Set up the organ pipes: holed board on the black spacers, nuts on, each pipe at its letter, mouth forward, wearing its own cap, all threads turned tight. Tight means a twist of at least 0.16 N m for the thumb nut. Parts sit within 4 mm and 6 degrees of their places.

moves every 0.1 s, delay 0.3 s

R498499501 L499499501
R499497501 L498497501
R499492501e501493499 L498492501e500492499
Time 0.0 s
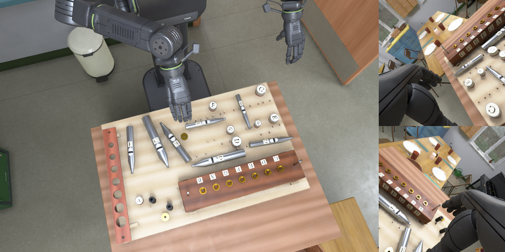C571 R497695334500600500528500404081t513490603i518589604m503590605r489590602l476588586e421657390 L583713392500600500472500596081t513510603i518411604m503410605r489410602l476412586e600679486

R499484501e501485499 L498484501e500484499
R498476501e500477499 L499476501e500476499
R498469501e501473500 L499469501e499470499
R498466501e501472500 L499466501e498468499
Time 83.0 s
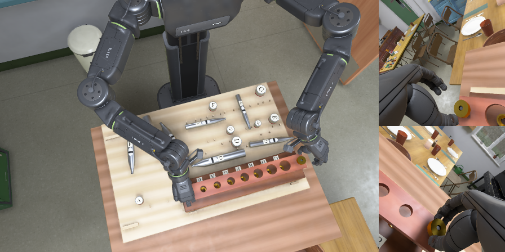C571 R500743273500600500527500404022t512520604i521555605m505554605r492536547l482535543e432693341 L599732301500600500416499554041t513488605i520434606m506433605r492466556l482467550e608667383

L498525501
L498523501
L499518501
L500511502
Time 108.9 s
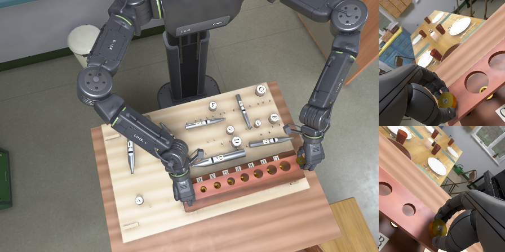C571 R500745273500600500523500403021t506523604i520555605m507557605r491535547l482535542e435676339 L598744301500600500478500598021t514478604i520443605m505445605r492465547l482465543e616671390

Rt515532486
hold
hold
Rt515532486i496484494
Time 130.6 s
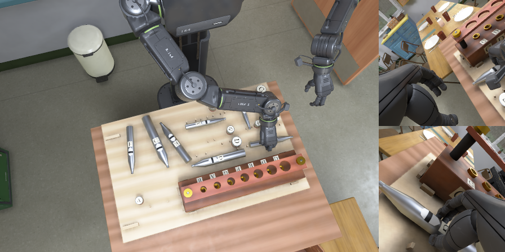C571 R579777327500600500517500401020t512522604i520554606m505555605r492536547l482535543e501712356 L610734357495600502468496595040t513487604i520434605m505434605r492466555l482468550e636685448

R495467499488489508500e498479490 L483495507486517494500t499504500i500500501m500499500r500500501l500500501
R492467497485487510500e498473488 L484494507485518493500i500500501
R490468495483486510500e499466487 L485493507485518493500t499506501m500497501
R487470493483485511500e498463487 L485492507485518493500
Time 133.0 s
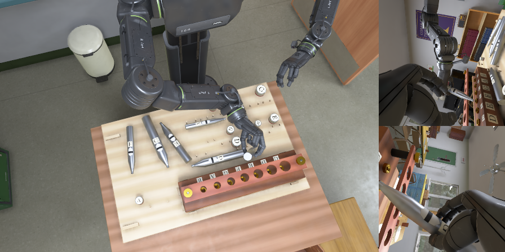C571 R551726303496540409594470482020t512522604i520554606m505555605r492536547l482535543e467674336 L584723365484563424581553526034t512484604i520438606m505437605r492466556l482467550e629689472

R476488477483485510500e458508503 L487505504490521492500e509491475
R477490476483486510500e463507504 L487507504490521491500e508493474
R478492475484486510500e469505505 L488508504490520491500
R484496478486488508500e479503504 L489509504490520491500
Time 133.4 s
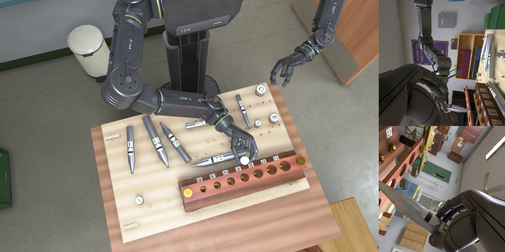C571 R544720295509522403598481505020t512522604i520554606m505555605r492536547l482535543e453673336 L579724366472555421589546500034t512484604i520438606m505437605r492466556l482467550e631687467

R490500483490491507500e490503502 L489509504491520491500
R495501490494495504500 L490510503491520490500
L491510502491521490500
L491510502491521490500
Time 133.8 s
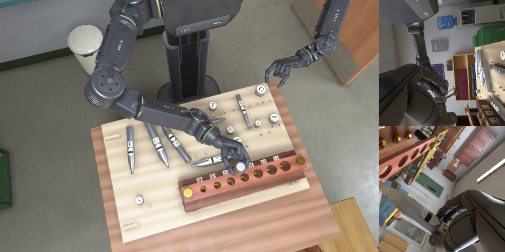C571 R538717287523505403597494523020t512522604i520554606m505555605r492536547l482535543e442675337 L575727367458549424590535474034t512484604i520438606m505437605r492466556l482467550e634685459

L491510502492521490500
L491511503492520489500
L492511502492520489500
L492511502492520489500
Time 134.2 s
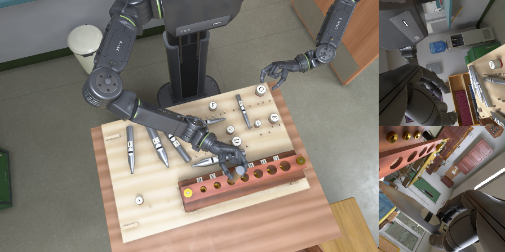C571 R537717284528501404596499528020t512522604i520554606m505555605r492536547l482535543e441676337 L572730368446547430584521449034t512484604i520438606m505437605r492466556l482467550e636683449

L493511502492520489500
L493511501492520489500
L493511501492520489500
L493511501492520489500
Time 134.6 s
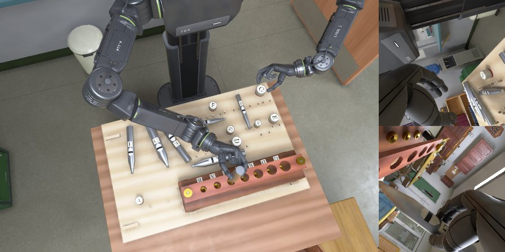C571 R537717284527501404596499527020t512522604i520554606m505555605r492536547l482535543e441676337 L569734369436548440571506429034t512484604i520438606m505437605r492466556l482467550e636681440

L493511501492520488500
L493511501493520488500
L493511501493520488500
L493511501493520488500
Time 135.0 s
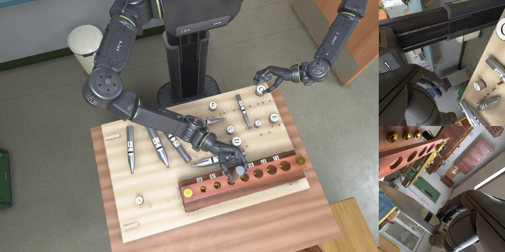C571 R537717284527501404596499527020t512522604i520554606m505555605r492536547l482535543e441676337 L567738369429551451552490415034t512484604i520438606m505437605r492466556l482467550e635679430

L494511501493520487500
L494511501493520487500
L494511501493519487500
L494511501493519487500
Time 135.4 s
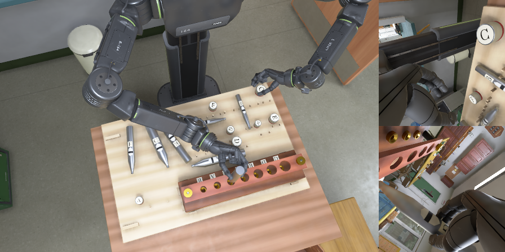C571 R537717284527501404596499527020t512522604i520554606m505555605r492536547l482535543e441676337 L565742369427557462532479408034t512484604i520438606m505437605r492466556l482467550e633677421

L494511501493519487500
L494511501493520487500
L494511501493520487500
L494511501493519487500
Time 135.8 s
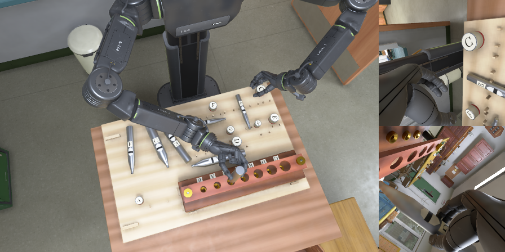C571 R537717284527501404596499527020t512522604i520554606m505555605r492536547l482535543e441676337 L563747370429566475503467406034t512484604i520438606m505437605r492466556l482467550e630674412

L494511501493519487500
L494510501493519487500
L494510502493519487500
L494510502493519486500
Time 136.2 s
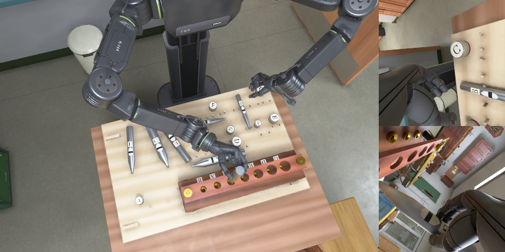C571 R537717284527501404596499527020t512522604i520554606m505555605r492536547l482535543e441676337 L561751370435575486476462411034t512484604i520438606m505437605r492466556l482467550e626672403

L494511501493519486500
Rt503518495i498489497 L494511501493519486500
L495511501493519486500
L495511502493519486500
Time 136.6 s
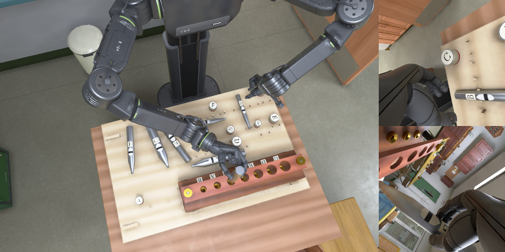C571 R537717284527501404596499527020t512522604i520554606m505555605r492536547l482535543e441676337 L560755370445583493451461422034t512484604i520438606m505437605r492466556l482467550e620669395

L495511502493519486500
L495511501493519486500
L495511501493518486500e466496475
L495510502493518487500e462494476
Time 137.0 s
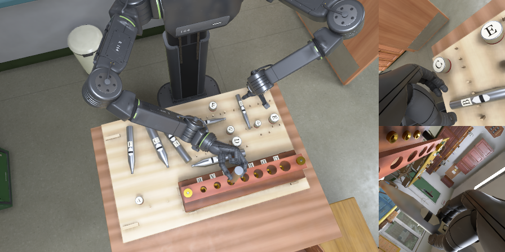C571 R537717284527501404596499527020t513522605i520554606m505554605r492536547l482535543e441676337 L559760371458591497429465439034t512484604i520438606m505437605r492466556l482467550e611667386

L495509502493517488500e461495478
Rt501519495i499489496 L496508502495514490500
L498506502496511492500
L499504501
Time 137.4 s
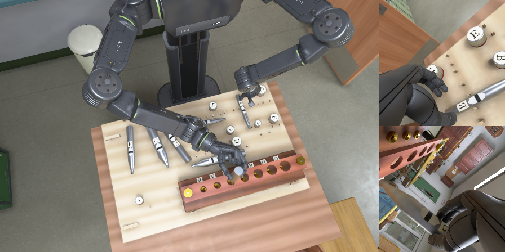C571 R537717284527501404596499527020t513522605i520554606m505554605r492536547l482535543e441676337 L557764371473596497413474459034t512484604i520438606m505437605r492466556l482467550e600666377

L500502501498503497500
L500500501499501499500
hold
hold
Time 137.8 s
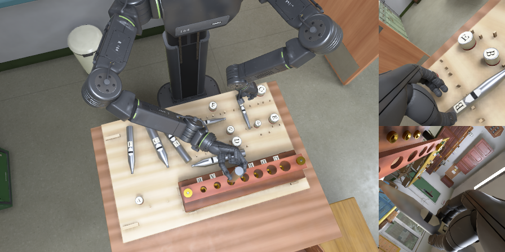C571 R536717284527501404596499527020t513521605i520553605m505554605r492536547l482535543e441676337 L557766371482598496406481473034t512484604i520438606m505437605r492466556l482467550e591665373

hold
hold
R501499502 L502500502
hold
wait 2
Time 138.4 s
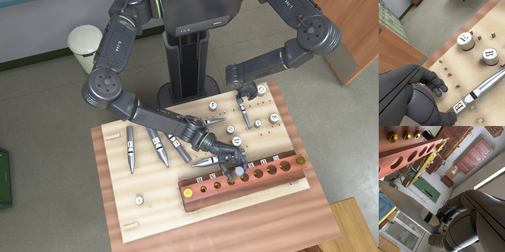C571 R536717284527501404596499527020t513521605i520553605m505554605r492536547l482535543e441676337 L557766371483598495405482474034t512484604i520438606m505437605r492466556l482467550e591665372

hold
R501505502500503500500 L498507501
R502513502500505499500 L496514501501499499500
R503522502500506499500e511523497 L495521501e495524494
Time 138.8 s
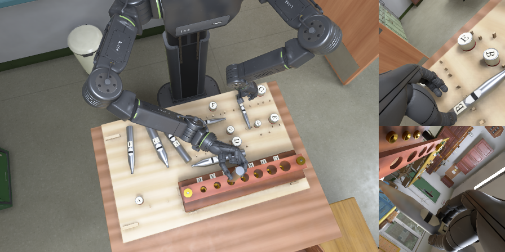C571 R537717284527501404596499527020t513521605i520553605m505554605r492536547l482535543e441676337 L557766371483598495405482474034t512484604i520438606m505437605r492466556l482467550e591665372

R503528501500505499500e509531498 L495524500e501530496
R502531501 L495523500e501529497
R501529502500502500500 L496519501
R500525502
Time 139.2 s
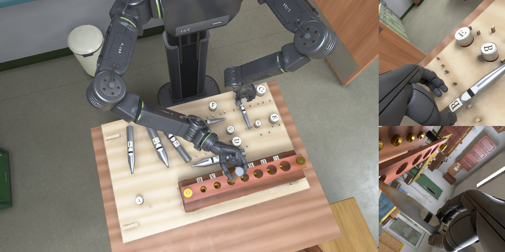C571 R537722284523501403597498523020t513521605i520553605m505554605r492536547l482535543e443679337 L556771371483599496405483473034t512484604i520438606m505437605r492466556l482467550e590669371

R500521502 L499505502
R500516502
R500512501 Li500499500
R500507501
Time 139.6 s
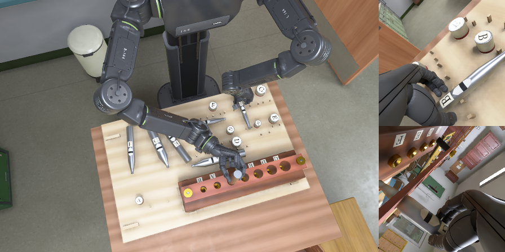C571 R538732284520501402598498520020t513521605i520553605m505554605r492536547l482535543e445687336 L555777371484599496405483473034t512484604i520438606m505437605r492466556l482467550e589677370

hold
Li500499500
hold
hold
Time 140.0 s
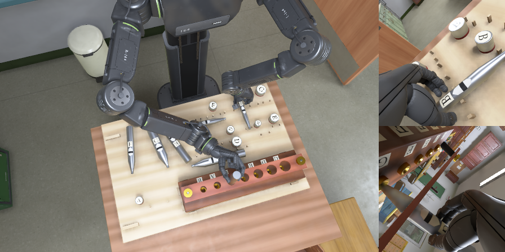C571 R538736284520501402598498520020t512521605i520553605m505554605r492536547l482535543e446691337 L555777371484599496405484473034t512484604i520438605m505437605r492466556l482467550e589677370

Rt501510498i499495499m500496499 Lt500495500i500504500m500505500
Rt501500500i500499500m500499500
Rt500499500i500501500m500501500 Lm500505500
Rt500499500i500502500m500502500 Lt500496500i500505500m500505500
Rt500499500i500502500m500503500 Lt500496500m500505500
Rt500498500i500503500m500503500 Lm500505500
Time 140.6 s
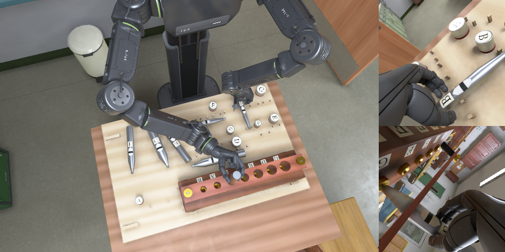C571 R538736284520501402598497520021t512520605i520554606m506555605r492536547l482535543e446691337 L555777371484599496405484473029t512481604i520439605m505441605r492466556l482467550e589677370

Rt501497500i500505500m500504500r500500502l500499501 Lt500496500i500506500m500505500
Rt501499500r500499503l500498505 Lt500501500m499500500
Rr500499506l500499504 L499502500i499506500m500499500
Rr500499505 Li499507500
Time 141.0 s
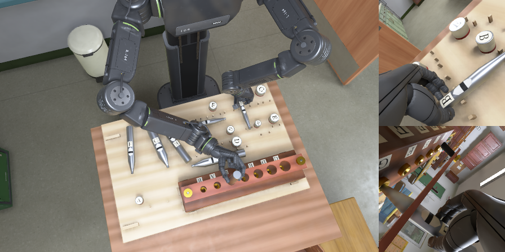C571 R538736284520501402598498520026t512518605i520556606m506557605r492536547l482535543e446691337 L555777371484599496405484473021t512477604i520440605m505446605r492466556l482467550e589677370

Rt500501500l500500501
Rr500500502l500500501 Li500508499
Rr500500502l500500501 Li500509499
Rl500500501 Li500508499
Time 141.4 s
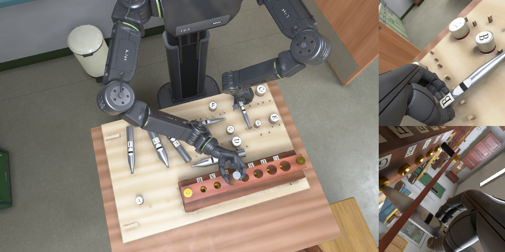C571 R538736284520501402598498520030t512517605i520560606m506560605r492534552l482534547e446691337 L555777371484599496405484473021t512478605i520443606m505446606r492466556l482467550e589677370

Rl501499502 Lt501496499i499503499m500502499
Lt501488498i499505498m500506498r500500498l500500498
Lt502482495i498508497m499508497
Lt502482494i498510496m499508497r500500497l501500498
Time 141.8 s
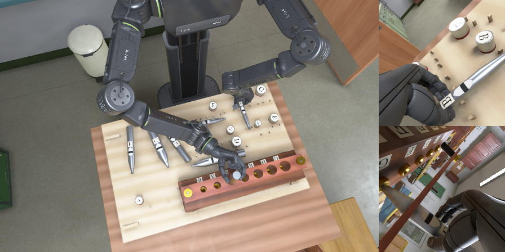C571 R538736284520501402598498520030t512518605i520560606m506560605r492534555l482534548e446691337 L555777371484599496405484473019t512479605i521449606m505446606r492466556l482467550e589677370

Lt502482494i498512496m499509497l501500498
Lr500500498
Lr500500498l500500498
L499501501r500500498l500500498
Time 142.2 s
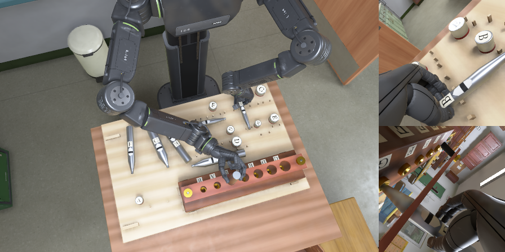C571 R538736284520501402598498520030t512518605i520560606m506560605r492534555l482532550e446691337 L555777370484599496405483473015t512476604i520448606m505448605r492466554l482467549e589677370

hold
Lr500500498l500500498
hold
hold
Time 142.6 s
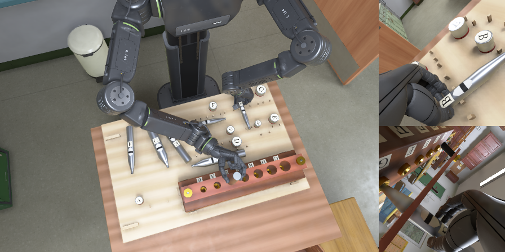C571 R538736284520501402598498520030t512518605i520560606m506560605r492534555l482532550e446691337 L555777371484599496405483473015t512476604i520449606m505448605r492466551l482467546e589677370

Lr500499498l500499499
hold
hold
hold
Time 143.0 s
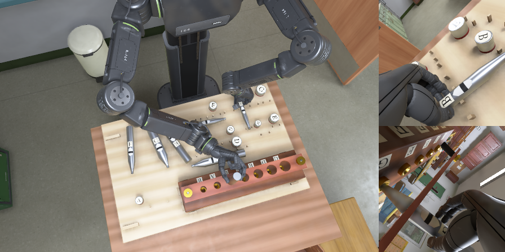C571 R538736284520501402598498520030t512518605i520560606m506560605r492534555l482532550e446691337 L555777371484599496405483473015t512476604i520449606m505448605r492466549l482467544e589677370

Lt501482494r499499499l500499499
hold
hold
hold
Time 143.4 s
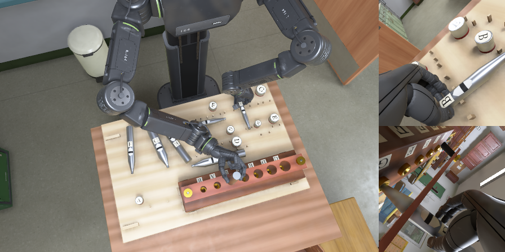C571 R538736284520501402598498520030t512518605i520560606m506560605r492534555l482532550e446691337 L555777371484599496405483473015t512476604i520449606m505448605r492465548l482466544e589677370

hold
Re495508502
Re488523506
Re482536511
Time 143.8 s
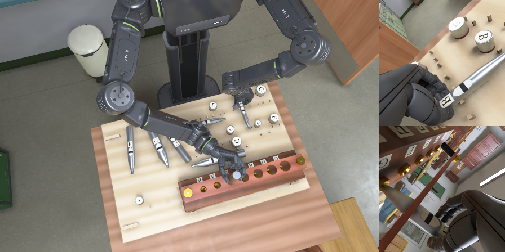C571 R538736284520501402598498520030t512518605i520560606m506560605r492534555l482532550e446691337 L555777371484599496405483473015t512476604i520449606m505448605r491465547l482465543e589677370

R499499501e482544515
Re485545517
Re489544519
Re492544521
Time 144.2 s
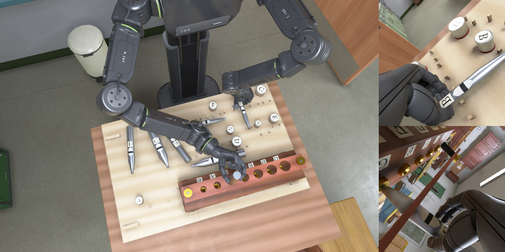C571 R538736284520501402598498520030t512518605i520560606m506560605r492534555l482532550e443697338 L555777371484599496405483473015t512476604i520449606m505448605r491465547l482465543e589678370

Re496543522
Re499542523
R499499502e502538523 L499500501
R497499509e499528519 L499493501
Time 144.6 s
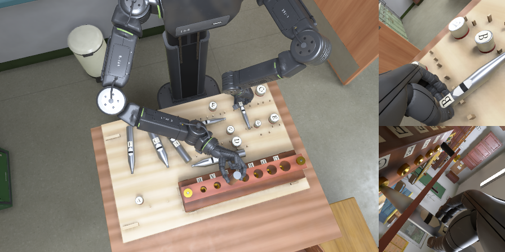C571 R538736284520501402598498520030t512518605i520560606m506560605r492534555l482532550e438711344 L555777371484599496405483473015t512476604i520449606m505448605r491465547l482465543e589678370

R495499518e493515513 L499485501500500501500
R492499526499498502500 L499476500500499503500
R489500529498495505500 L498472499500497505500
R484502527497490509500 L497472494501494510500
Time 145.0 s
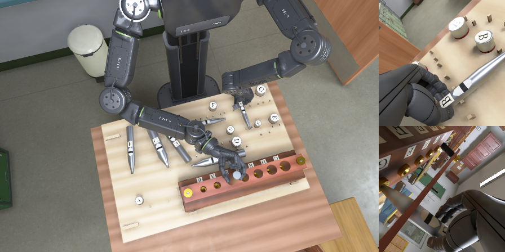C571 R538736285520501402598498520030t512518605i520560606m506560605r492534555l482532550e437724351 L555777371484599496405483473015t512476604i520449606m505448605r491465547l482465543e590677370

R479503522496487513500 L494473489503491515500
R475504517496484515500 L492475485503489519500
R472504514496483516500 L490476482503488521500
R470505512496483517500 L489477480503488521500
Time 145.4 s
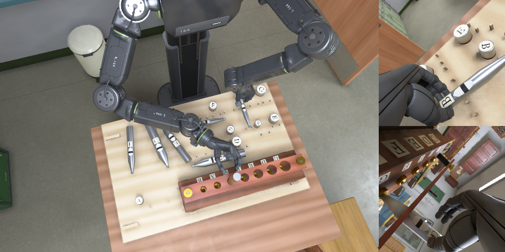C571 R534736293525500403597503525030t512518605i520560606m506560605r492534555l482532550e431723354 L554769370478598495407478470015t512476604i520449606m505448605r491465547l482465543e594671373

R469504512496483517500 L488477480503488521500
R469504511496483517500 L488478479502487521500
R469505510496482517500 L488479479502487521500
R470505509496482517500 L488480479502486521500
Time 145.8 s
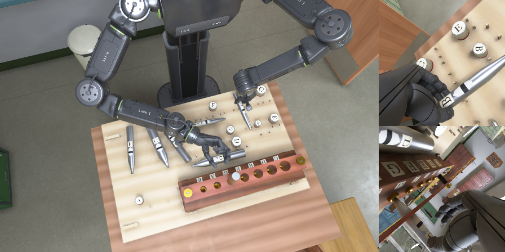C571 R526738299542501409588521542030t512518605i520560606m506560605r492534555l482532550e419713354 L550760364458590495419460457015t512476604i520449606m505448605r491465547l482465543e604669380

R470505509496482517500 L488480479502486521500
R470505509496483517500 L488481479501486520500
R469505508496483517500e488476505 L488481479501486520500
R469505508496483518500e489480506 L487481479501485520500
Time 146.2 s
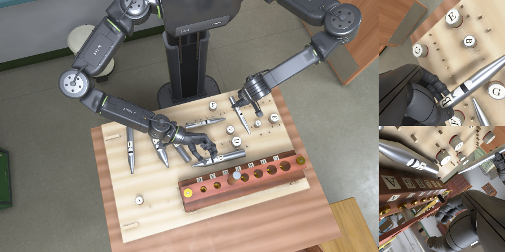C571 R516740302559507420572540557030t512518605i520560606m506560605r492534555l482532550e411701355 L546753356438578490438444445015t512476604i520449606m505448605r491465547l482465543e611671385

R469505508496483518500e490482506 L487481478501485520500
R469505508496483518500 L487482478501484519500
R470505507496483518500 L487482478501484519500
R470505507496483518500 L487482479501484519500
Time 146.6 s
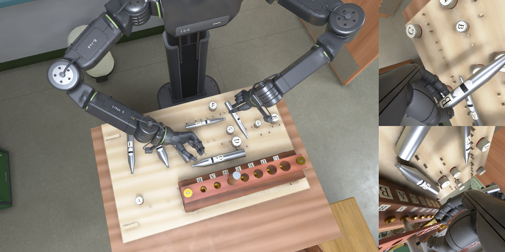C571 R507742306572515432551555566030t512518605i520560606m506560605r492534555l482532550e406692357 L541746348425562479463434435015t512476604i520449606m505448605r491465547l482465543e615675389

R470505507496483518500 L486482479500484519500
R470505507496483518500 L486483478500483518500m500509495r500499500
R471505507496483517500 L486483478500482518500
R471505506496483517500 L486483478500482518500
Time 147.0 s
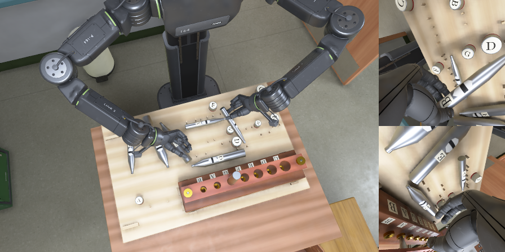C571 R497744309580527447525566571030t512518605i520560606m506560605r492534555l482532550e403687359 L536739340418545465491429430015t512476604i520449606m505448605r491465547l482465543e617679391

R471506506495483518500 L486484478500482517500e500512501
R471505506495483518500 L486484478500482517500e498512499
R471505507495483518500 L485484478500482517500e496512497
R472505507496483518500 L485485478500482516500
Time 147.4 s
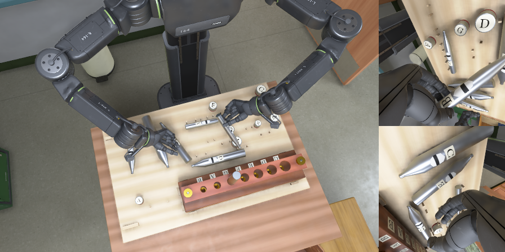C571 R487747311583541461497572569030t512518605i520560606m506560605r492534555l482532550e401684360 L531733331419528449520431431015t512476604i520449606m505449604r491464547l482465543e618684391

R472506507496483518500 L485485478500481516500t502482494i498510496m500508497
R472506506496483518500 L485485478501481516500
R472506506495483518500 L485485478500480516500
R472506507495483518500e501493499 L485485478500480515500e494509495
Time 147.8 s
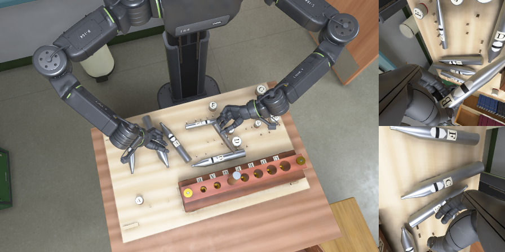C571 R477749314580555475470573562030t512518605i520560606m506560605r492534555l482532550e401682361 L526728323427513433547437437015t512477604i520450606m505449604r491464547l482465543e617688391

R472506507495483518500 L485485477500480515500e487507488
R473506507496483517500 L484486477501480514500
R474507507496483517500 L485487477501480514500
R474507507496483517500 L485487476501480514500
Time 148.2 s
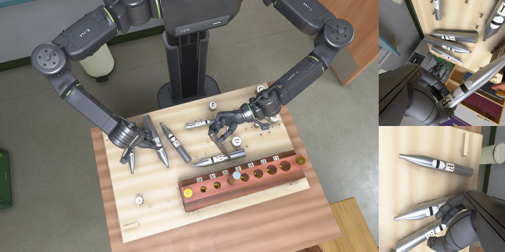C571 R467752316571569487444567549030t512518605i520560606m506560605r492534555l482532550e400681361 L522722314443502418570448451015t512477604i520450605m505449605r491464547l482465543e615691389

R474508508495483517500 L485487476501479514500
R475508508495483517500 L486488475501479513500
R475509508495483517500 L486489475501479513500
R475509508496483518500e502495499 L487490475501479512500
